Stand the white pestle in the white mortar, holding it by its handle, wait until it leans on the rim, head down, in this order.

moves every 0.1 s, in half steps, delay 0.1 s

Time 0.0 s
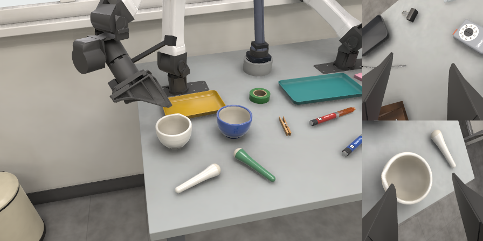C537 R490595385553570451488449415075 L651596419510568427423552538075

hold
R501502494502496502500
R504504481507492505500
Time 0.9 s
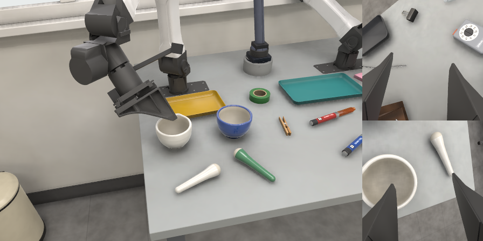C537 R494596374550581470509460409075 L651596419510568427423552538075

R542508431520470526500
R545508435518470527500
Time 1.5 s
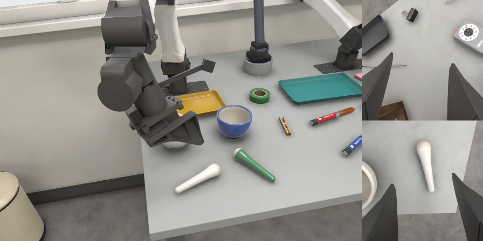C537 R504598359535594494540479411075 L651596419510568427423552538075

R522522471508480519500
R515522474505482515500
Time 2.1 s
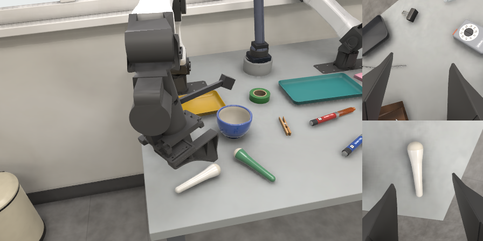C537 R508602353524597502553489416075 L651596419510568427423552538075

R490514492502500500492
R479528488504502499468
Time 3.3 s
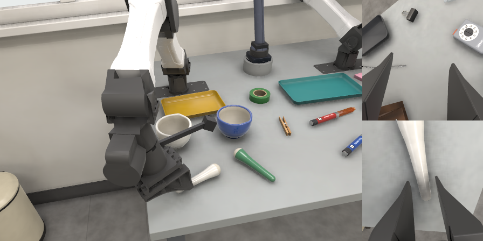C537 R498621348527596507542495409033 L651596419510568427423552538075

R500516502
hold
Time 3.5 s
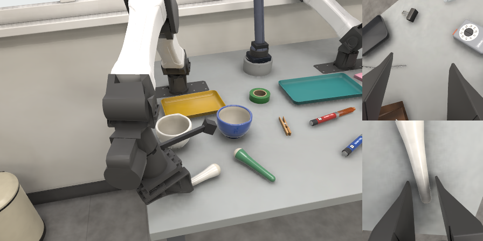C537 R499622348527596507542495409033 L651596419510568427423552538075

R497514503502502500467
R498514502
hold
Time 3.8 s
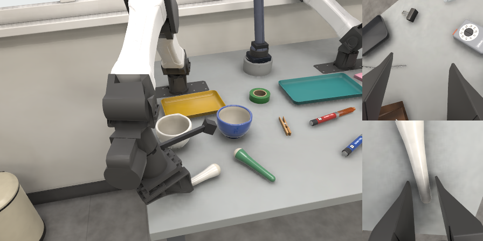C537 R498622348527596506542495409024 L651596419510568427423552538075

hold
hold
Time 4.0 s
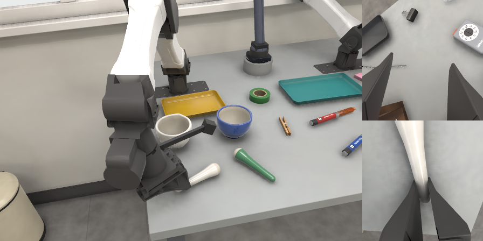C537 R498622348527596507542495409014 L651596419510568427423552538075

hold
R500494500498500500500
R498476502497496503500
R496452511490492508500
R494430520483488514500
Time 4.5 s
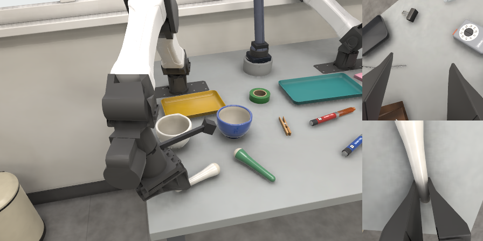C537 R498622349526596507542495410014 L651596419510568427423552538075

R494414530476484520500
R494412536472480522500
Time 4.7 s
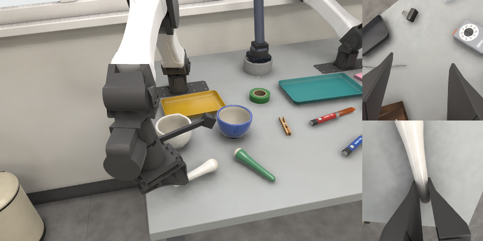C537 R497618350522597504545494411014 L651596419510568427423552538075

R495420544474478522500
R496428546476480522500
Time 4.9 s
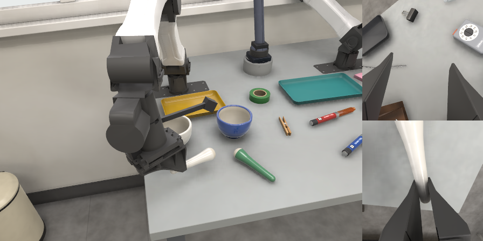C537 R497611353515599497551489414014 L651596419510568427423552538075

R495436544480482521500
R496438540482486518500
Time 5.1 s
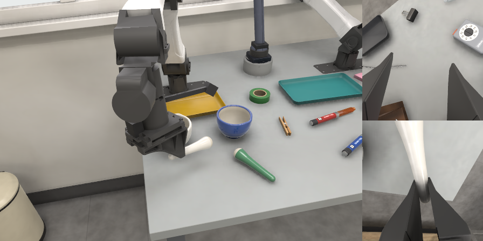C537 R496605356509599490557487419014 L651596419510568427423552538075

R497442533483488516500
R498450529486490511500
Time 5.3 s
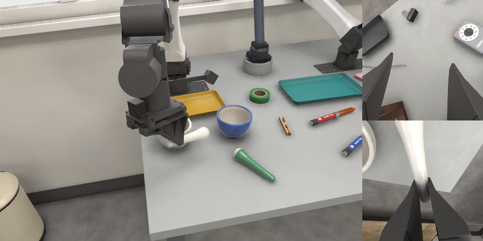C537 R495600359504599485561486422014 L651596419510568427423552538075

R498466521492494508500
hold
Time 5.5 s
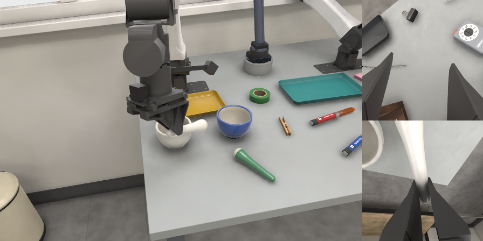C537 R495595362500598480564485425014 L651596419510568427423552538075

R501492506
hold
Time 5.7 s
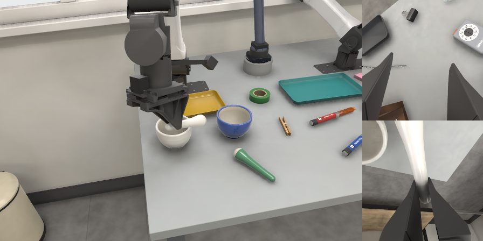C537 R495594363499598479565485425014 L651596419510568427423552538075

R501494504498496500500
R496490509491492506500
R491484514485488514500
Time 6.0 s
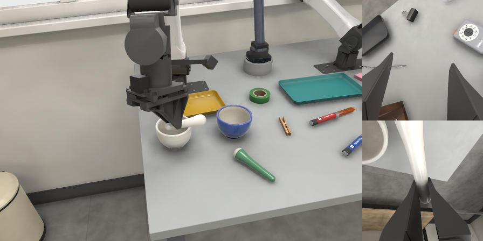C537 R494594363499598479565485425014 L651596419510568427423552538075

R484480520478486519500
R480480523474484522500
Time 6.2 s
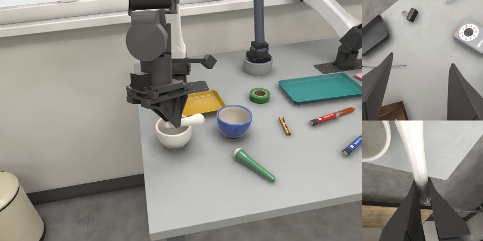C537 R494593364497597476568484428014 L651596419510568427423552538075

R479484527473482524500
R478488529471482525500
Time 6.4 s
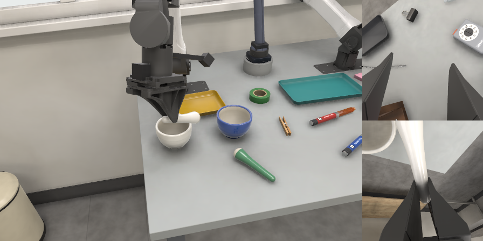C537 R492592366492595469572484432014 L651596419510568427423552538075

R476498532471482525500
R476506532471482525500
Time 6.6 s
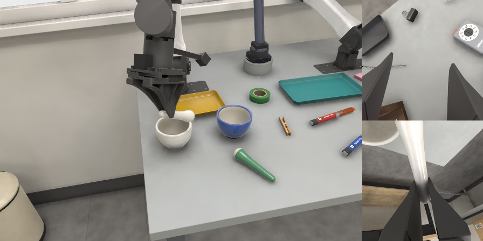C537 R490591368487591460577484438014 L651596419510568427423552538075

R482516529475482524500
R489522523476482522500
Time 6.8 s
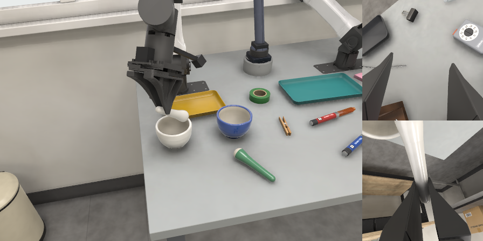C537 R488592371483586452581485443014 L651596419510568427423552538075

R496530517478484519500
R499532515479488517500
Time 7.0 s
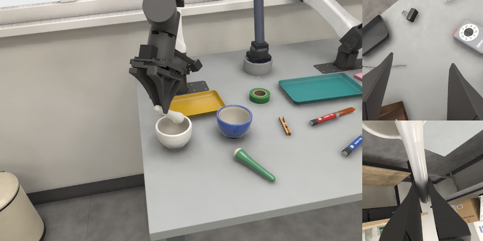C537 R487594373480582446585486448014 L651596419510568427423552538075

R503532512485490514500
R502530508488494509500
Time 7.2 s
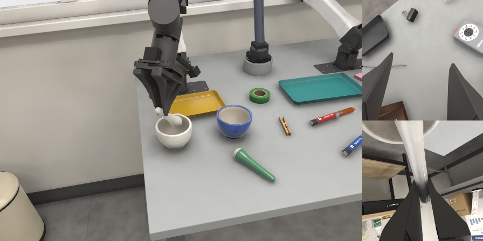C537 R487597375479577440587488453014 L651596419510568427423552538075

R500526502
R500522500
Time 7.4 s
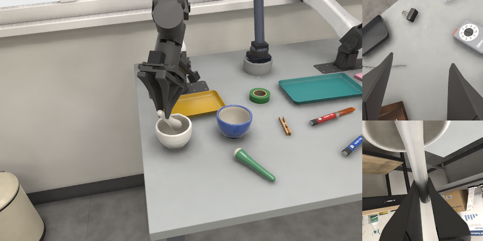C537 R487600376478575438589489455014 L651596419510568427423552538075

R502516498
R499510496
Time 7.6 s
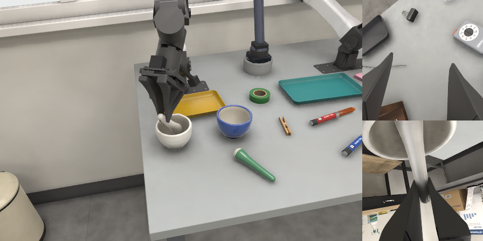C537 R487603376478574437589489456014 L651596419510568427423552538075

R499504496
hold
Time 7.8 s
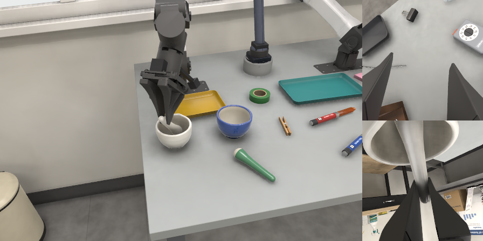C537 R487604377478574437589489456014 L651596419510568427423552538075

hold
hold
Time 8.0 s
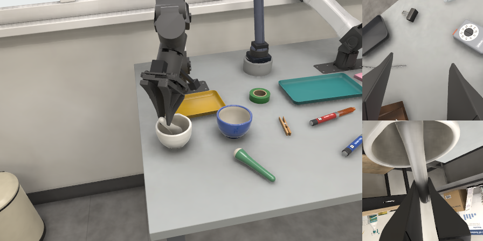C537 R487605377478574437589489456014 L651596419510568427423552538075

R498498492
R495502489
R497504486498500500500
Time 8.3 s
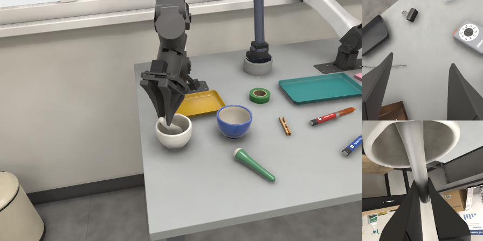C537 R487605377478574437589489455014 L651596419510568427423552538075

R495506487
hold
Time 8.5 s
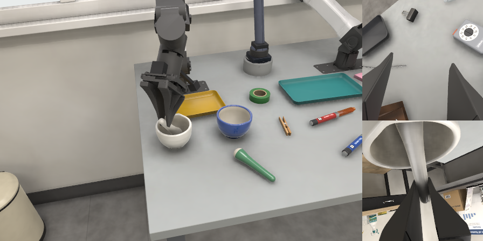C537 R487606376478574437589489456014 L651596419510568427423552538075

R496498491498500500523
hold
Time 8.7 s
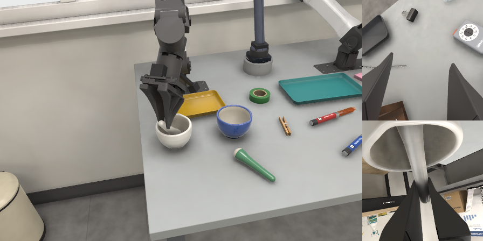C537 R486607376477575438589490455014 L651596419510568427423552538075

hold
hold
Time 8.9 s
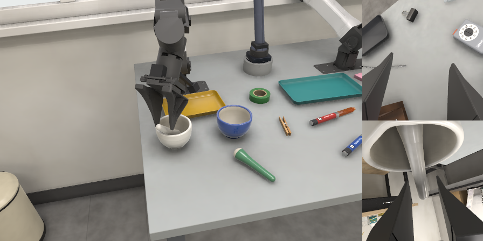C537 R486607376477575438589490455037 L651596419510568427423552538075

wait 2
R501494494
R502482502
R505468511496500499520
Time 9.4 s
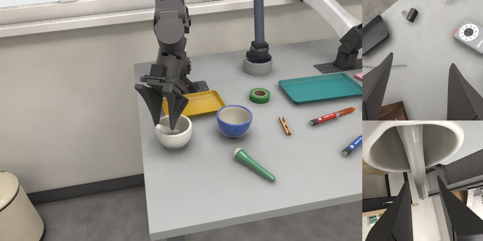C537 R486607376477575438589490455037 L651596419510568427423552538075

R506448527
R504434538498500500537
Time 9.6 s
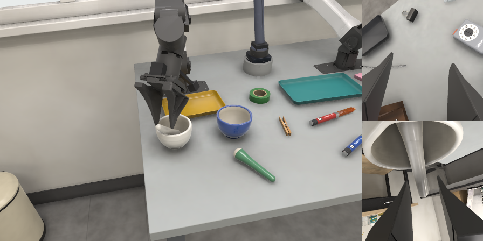C537 R487605376478575437589489455037 L651596419510568427423552538075

R502426547
R498422548500500500500
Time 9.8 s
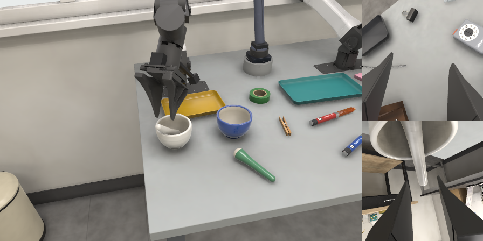C537 R487600379478574436589489456037 L651596419510568427423552538075

R494426546
R492432539
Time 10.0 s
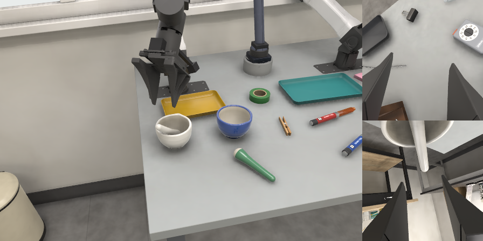C537 R487594383477574437589489456059 L651596419510568427423552538075

R491442533
R491450526
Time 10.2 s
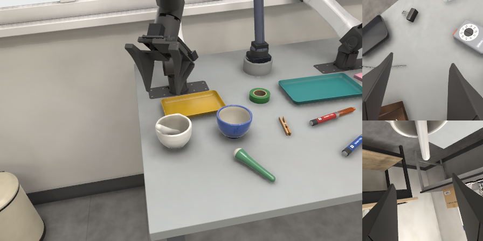C537 R486588387478574436589489456074 L651596419510568427423552538075

R496466517
hold
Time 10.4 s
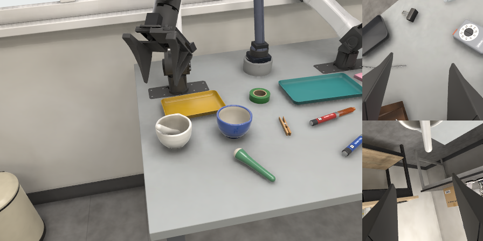C537 R486584389478574437589489456074 L651596419510568427423552538075

hold
hold
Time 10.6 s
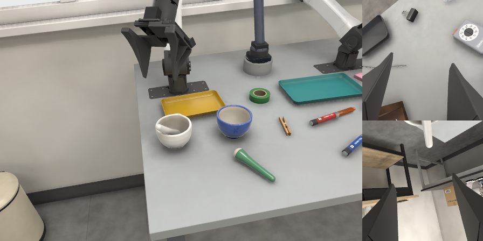C537 R485582390478574437589489456074 L651596419510568427423552538075

hold
hold
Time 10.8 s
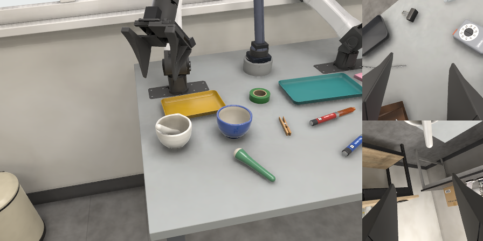C537 R485582390478574437589489456074 L651596419510568427423552538075

hold
hold
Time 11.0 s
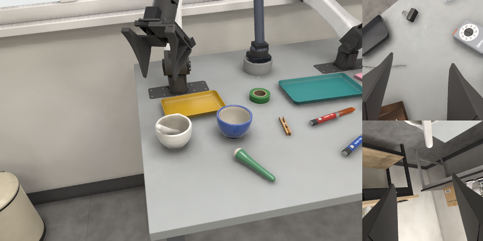C537 R485582390478574437589489456074 L651596419510568427423552538075

hold
hold
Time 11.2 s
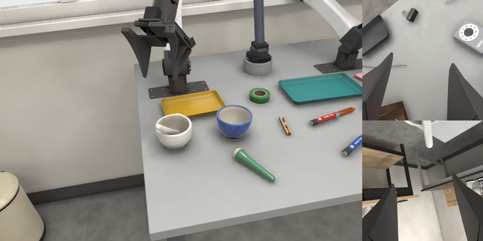C537 R485582390478574437589489456074 L651596419510568427423552538075

hold
hold
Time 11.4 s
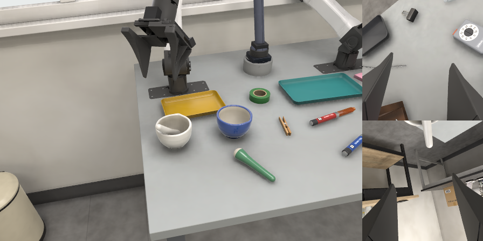C537 R485582390478574437589489456074 L651596419510568427423552538075

hold
hold
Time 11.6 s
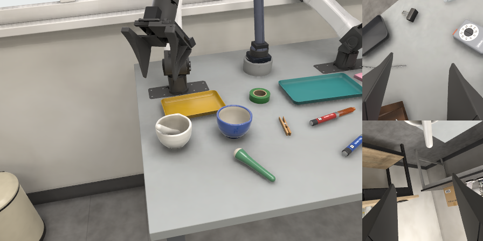C537 R485582390478574437589489456074 L651596419510568427423552538075

hold
hold
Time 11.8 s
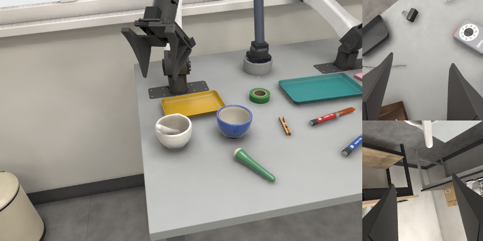C537 R485582390478574437589489456074 L651596419510568427423552538075

hold
hold
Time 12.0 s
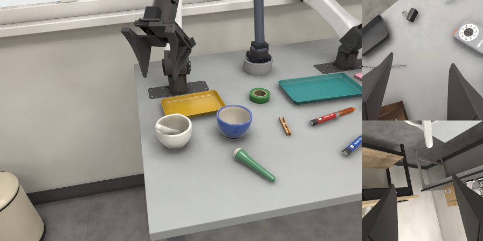C537 R485582390478574437589489456074 L651596419510568427423552538075

done
